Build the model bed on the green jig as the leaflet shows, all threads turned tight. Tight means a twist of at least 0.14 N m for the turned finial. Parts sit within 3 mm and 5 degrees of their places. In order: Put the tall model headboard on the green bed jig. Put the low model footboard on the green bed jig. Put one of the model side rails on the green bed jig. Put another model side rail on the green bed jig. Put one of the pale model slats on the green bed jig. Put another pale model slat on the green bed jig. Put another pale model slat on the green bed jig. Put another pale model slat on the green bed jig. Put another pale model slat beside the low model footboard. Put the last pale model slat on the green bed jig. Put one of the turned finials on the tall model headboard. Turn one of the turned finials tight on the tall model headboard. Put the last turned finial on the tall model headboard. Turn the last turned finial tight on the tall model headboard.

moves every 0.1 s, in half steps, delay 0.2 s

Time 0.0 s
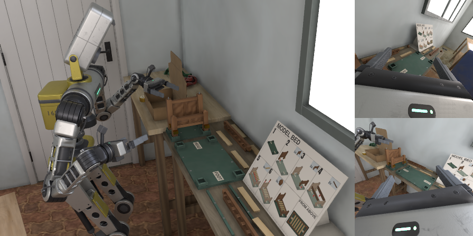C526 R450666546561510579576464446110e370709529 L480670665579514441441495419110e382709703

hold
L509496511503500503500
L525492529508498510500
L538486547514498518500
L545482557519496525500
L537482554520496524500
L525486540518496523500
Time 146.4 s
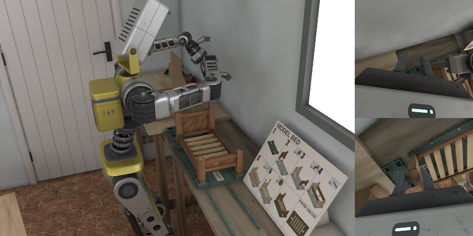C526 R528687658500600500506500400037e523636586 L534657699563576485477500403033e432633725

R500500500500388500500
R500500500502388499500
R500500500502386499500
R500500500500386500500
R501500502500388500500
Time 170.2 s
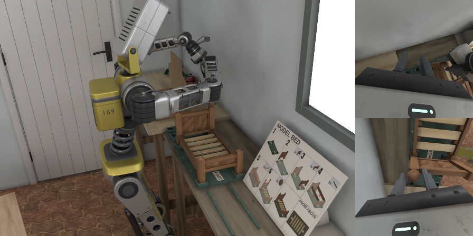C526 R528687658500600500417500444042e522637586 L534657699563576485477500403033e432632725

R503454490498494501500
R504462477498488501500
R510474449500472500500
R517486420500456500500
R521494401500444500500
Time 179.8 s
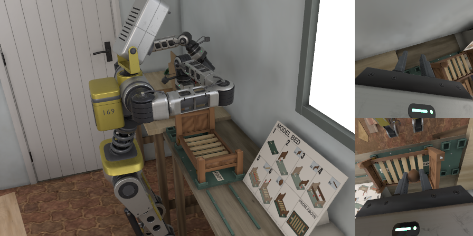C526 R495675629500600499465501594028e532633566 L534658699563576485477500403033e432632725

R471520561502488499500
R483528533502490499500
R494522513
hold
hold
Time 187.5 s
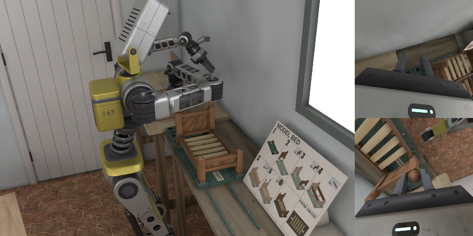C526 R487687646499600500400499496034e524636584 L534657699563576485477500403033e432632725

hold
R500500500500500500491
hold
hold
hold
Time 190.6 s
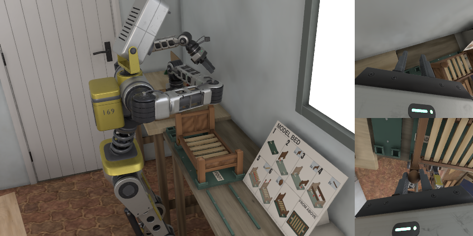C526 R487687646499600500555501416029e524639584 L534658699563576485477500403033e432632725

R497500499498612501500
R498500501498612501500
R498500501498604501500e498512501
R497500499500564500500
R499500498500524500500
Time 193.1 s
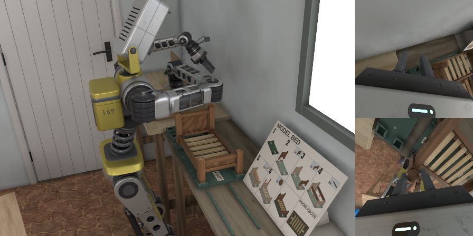C526 R487687646499600500595501470037e524638584 L534658699563576485477500403033e432632725

R500500500502388499500
R500500500502388499500
R500500500500388500500
R500500500500386500500
R500500500500386500500
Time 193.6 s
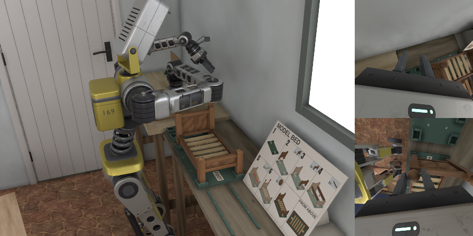C526 R487687646500600500574500567037e524637584 L534657699563576485477500403033e432632725

R500500500500388500500
R500500500500388500500
R500500500502388499500e500504500
R500500500503388501500
R500500500500386500500
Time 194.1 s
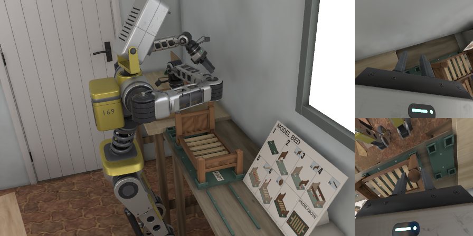C526 R487687646500600500478500598037e524635584 L534657699563576485477500403033e432632725

R500500500500386500497
R500500500500388500500
R500500500500396500500
R500500500500434500500
R500500500500474500500
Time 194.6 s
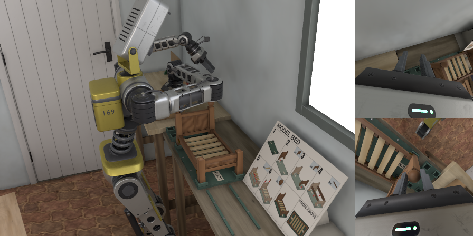C526 R487687646499600500405499530034e524636584 L534657699563576485477500403033e432632725

hold
R500500500502500499489
hold
R500500500500502500500
hold
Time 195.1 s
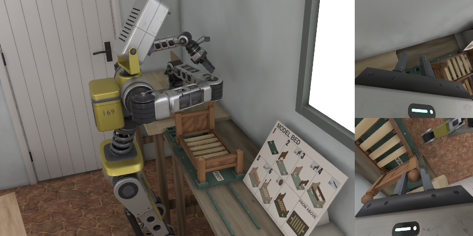C526 R487687646499600500400499500028e524635584 L534657699563576485477500403033e432632725

R500500500500508500494
R500500500500546500500
R500500500498588501500
R500500500498608501500
R500500500498612501500e501508497
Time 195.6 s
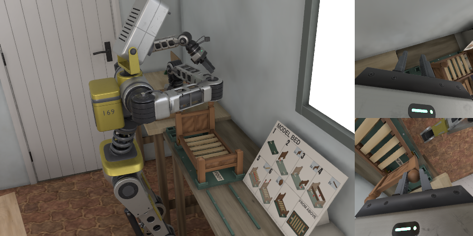C526 R487687646499600500401499515028e524635584 L534657699563576485477500403033e432632725

R502500499500614500500
R502500499500614500500
R502500499498612501500
R500500500498612501500
R500500500498614501500
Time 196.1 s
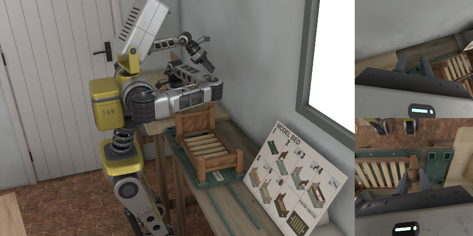C526 R487687646499600501462499592028e524636584 L534657699563576485477500403033e432632725

R500500500498614501500
R502500499498612501500e497510503
R501500497498612501500
R499500498498614501500
R500500500496614501500
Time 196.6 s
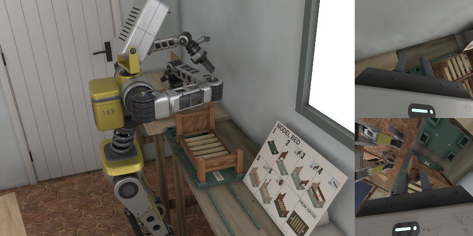C526 R487687646500600501561499580028e524637584 L534657699563576485477500403033e432632725

R500500500499612503500
R500500500499612503500
R500500500499614503500
R498500501500614500500
R498500501500612500500
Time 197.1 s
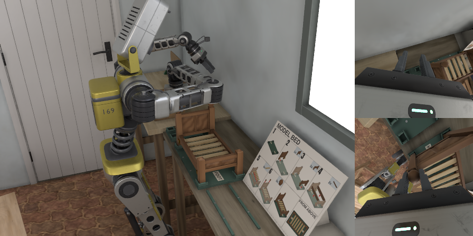C526 R487687646499600500599501487028e524638584 L534658699563576485477500403033e432631725

R500500500500612500500
R500500500498612501500
R500500500498614501500
R500500500500614500500
R499500498500612500500
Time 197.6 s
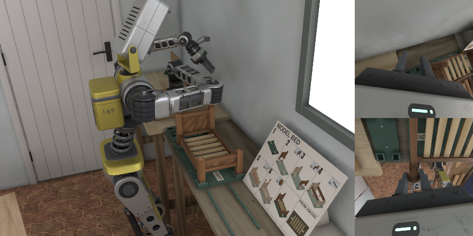C526 R487687646499600500539500408028e524639584 L534657699563576485477500403033e432631725

R499500498498612501500
R498500501498606501500
R498500501498568501500
hold
hold
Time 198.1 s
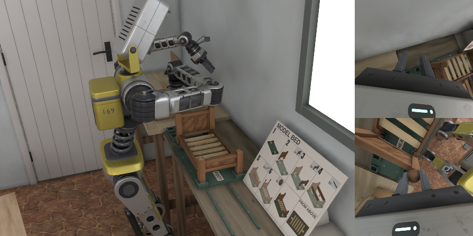C526 R487687646500600500441500419028e524640584 L534657699563576485477500403033e432631725

hold
R499500498500500500510
R499500498500500500509
hold
hold
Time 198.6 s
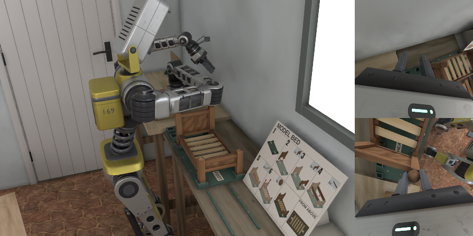C526 R487687646500600500432500426038e524640584 L534658699563576485477500403033e432631725

R501500502500474500500e500506500
R500500500500430500500
R500500500500400500500
R500500500500390500500
R500500500500388500500
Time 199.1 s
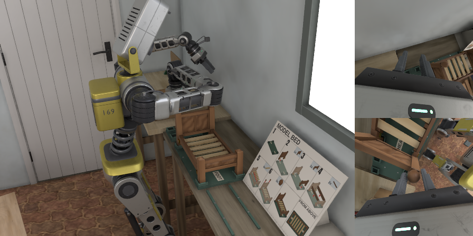C526 R487687646499600500452500412037e524640584 L534658699563576485477500403033e432632725

R500500500500386500500
R500500500502386499500
R500500500502388499500
R500500500500388500500
R500500500500386500500
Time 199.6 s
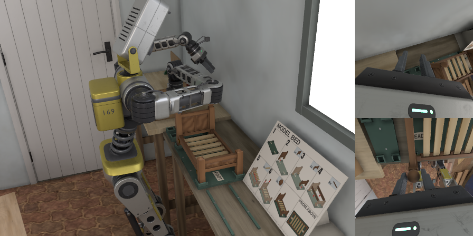C526 R487687646499600500551500414037e524638584 L534657699563576485477500403033e432632725

R500500500503386501500
R500500500503388501500e500504500
R500500500500388500500
R500500500500388500500
R500500500502388499500
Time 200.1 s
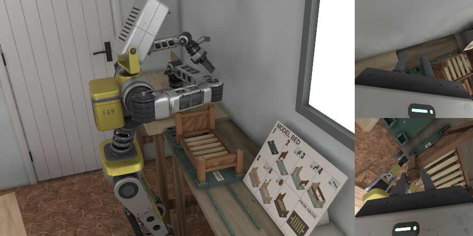C526 R487687646499600500600501501037e524638584 L534658699563576485477500403033e432632725

R500500500502386499500
R500500500500386500500
R500500500500388500500
R500500500502388499500
R500500500502388499500
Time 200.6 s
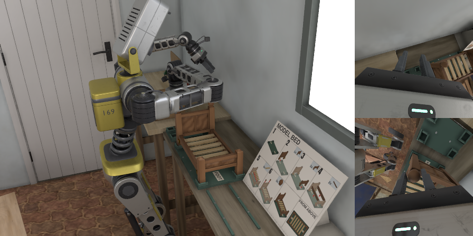C526 R487687646499600500549500587037e524637584 L534657699563576485477500403033e432632725

R500500500500388500500
R500500500500386500500
R500500500500386500500
R500500500502388499500
R500500500502388499497
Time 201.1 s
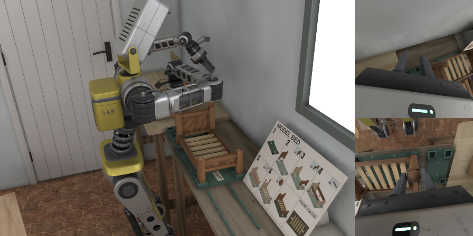C526 R487687646499600500449500586037e524636584 L534657699563576485477500403033e432632725

R500500500500388500500
R500500500500412500500e501506497
R500500500500456500500
hold
hold
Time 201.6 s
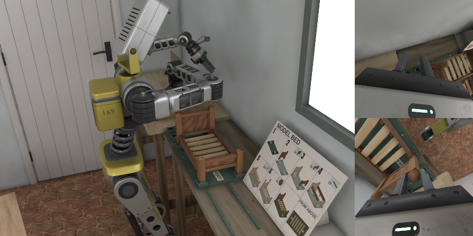C526 R487687646499600500400499506034e524636584 L534657699563576485477500403033e432632725

R500500500500500500488
hold
hold
hold
R500500500500526500493
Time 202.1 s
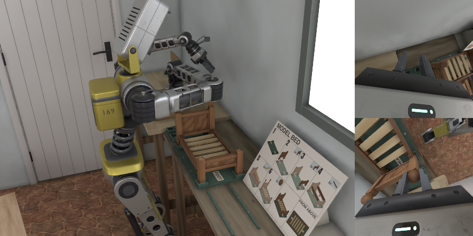C526 R487687646499600500400499501028e524636584 L534658699563576485477500403033e432632725

R500500500500570500504
R500500500500602500500
R500500500498612501500
R500500500498612501500
R502500499498612501500
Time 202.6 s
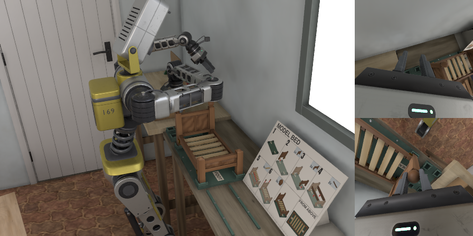C526 R487687646499600500415499552028e524636584 L534657699563576485477500403033e432632725

R502500499500612500500
R502500499500614500500e500506500
R503500501498614501500
R503500501497614499500
R502500499497612499500
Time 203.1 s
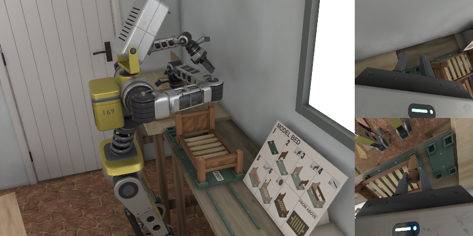C526 R487687646499600501503499600028e524636584 L534658699563576485477500403033e432632725

R501500497498612501500
R499500498498614501500
R500500500498614501500e497510503
R500500500496612501500
R500500500499612503500
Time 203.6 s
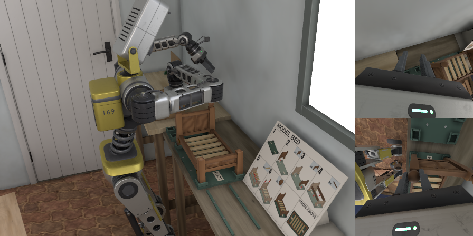C526 R487687646500600501588500547028e524637584 L534657699563576485477500403033e432632725

R499500498498612501500
R500500500498614501500
R498500501498614501500
R498500501500612500500
R497500499500612500500
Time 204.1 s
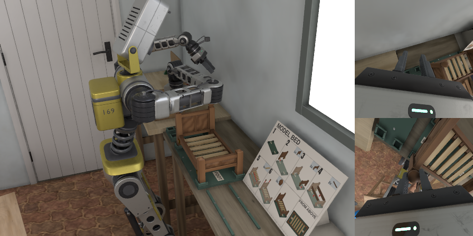C526 R487687646500600500585500447028e524638584 L534658699563576485477500403033e432632725

R497500499500612500500
R499500498500614500500
R500500500500614500500
R500500500498612501500
R498500501498612501500e497512503
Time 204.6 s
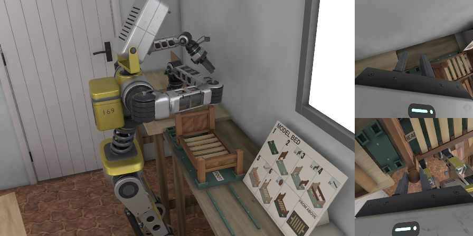C526 R487687646500600500497500400028e524639584 L534658699563576485477500403033e432632725

R500500500500588500500
R500500500500544500500
hold
hold
R500500500500500500510
